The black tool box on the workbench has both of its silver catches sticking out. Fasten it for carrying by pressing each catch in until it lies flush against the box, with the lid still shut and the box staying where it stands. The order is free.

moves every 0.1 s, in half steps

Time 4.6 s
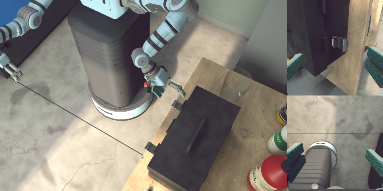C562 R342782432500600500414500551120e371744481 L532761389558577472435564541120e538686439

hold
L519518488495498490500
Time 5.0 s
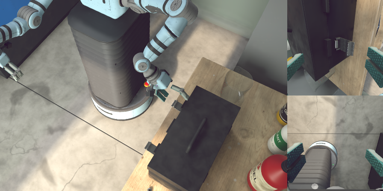C562 R341782432500600500414500551120e371744481 L537766386565570469440572537120e537689436

L541528475488500481500
L533512481492500488500
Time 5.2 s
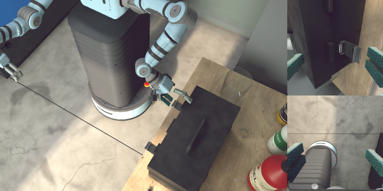C562 R342782431500600500414500551120e371744481 L541768383569564467445576534120e537693434

L525498487
L519480491502500504500
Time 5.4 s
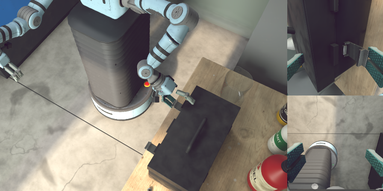C562 R342782431500600500414500551120e371744481 L543768382569564467445577533120e538694434

L517466491508500512500
L519462488511500518500
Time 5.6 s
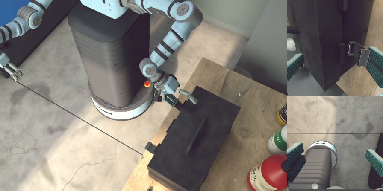C562 R341782432500600500414500551120e371744481 L545763381565569469441572536120e543695437

L522468488511500521500
L507486495511500521500
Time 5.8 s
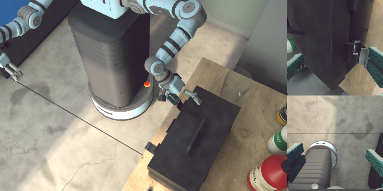C562 R342782432500600500414500551120e371744481 L547761380559576472435565539120e547697440

L492500503512500519500
L487504505508500512500
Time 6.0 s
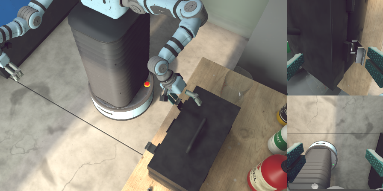C562 R342782432500600500414500551120e371744481 L546761381554581475431559542120e549698441

hold
hold
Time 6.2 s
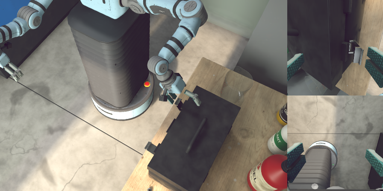C562 R341782432500600500414500551120e371744481 L545761381553581476431558543120e549698441

hold
hold
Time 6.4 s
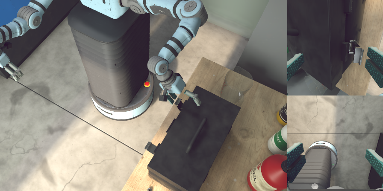C562 R342782432500600500414500551120e371744481 L545761381553581476431558542120e549698441

hold
L500498500500500500460
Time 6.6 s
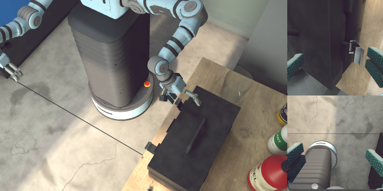C562 R342782432500600500414500551120e371744481 L545761381553581476431558542120e549698441

L500498500500500500460
L500500500500500500460
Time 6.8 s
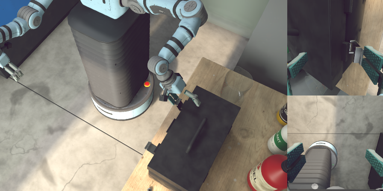C562 R342782432500600500414500551120e371744481 L545761381553581476431558542101e549698441

L500500500500500500460
L500500500499500499460
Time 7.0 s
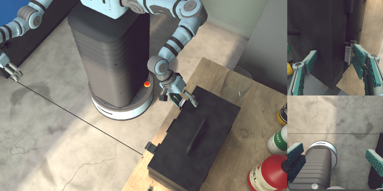C562 R342782432500600500414500551120e371744481 L545760380554580475431559542069e548697441

L499504501500500500490
L500512500503500503490
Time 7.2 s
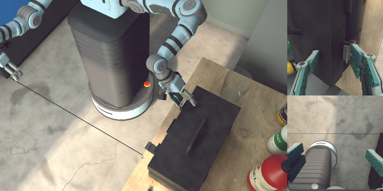C562 R341782432500600500414500551120e371744481 L545760381555580474432560542065e548697441

L504512498503500503473
hold
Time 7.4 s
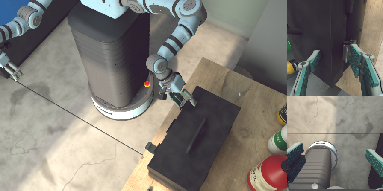C562 R341782432500600500414500551120e371744481 L545759381555579474432561542061e548697442

hold
hold
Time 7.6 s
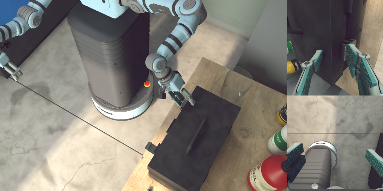C562 R341782432500600500414500551120e371744481 L544758381555579473433561542049e548697442

hold
L510524492
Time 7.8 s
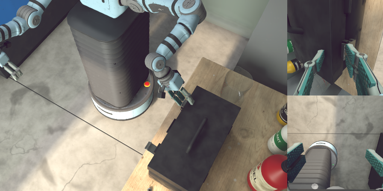C562 R341782433500600500414501551120e371744481 L544758382555579473433561542045e549697442

hold
hold
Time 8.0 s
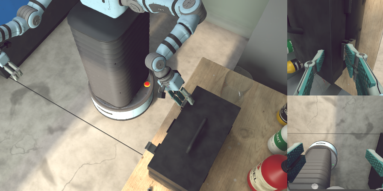C562 R341782433500600500414500551120e371744481 L544758382555579473433561542045e548696442

L506508497503498503540
L499492501500500500540
